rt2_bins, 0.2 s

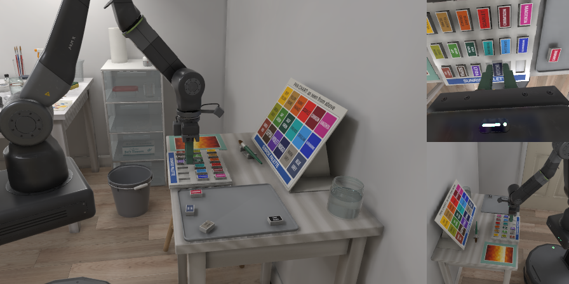R 449 -140 859, 0 0 -100, -40 -92 0, 19. Base. Camera 2 -936 1292, 51 77 -39, 83 -55 2

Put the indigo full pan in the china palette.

0 123 141 122 127 128 127 219 128 128 128
